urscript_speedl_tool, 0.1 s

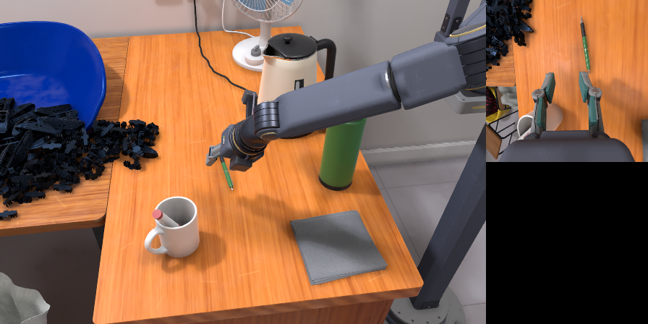R -43 618 665, -37 81 46, 93 36 11, 40. Camera 727, 0 68 73, 100 0 0

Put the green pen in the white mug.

speedl(in_tool([0.015, 0.067, 0.109, -0.53, 0.15, -0.71]), a=5)
rq_move(149)
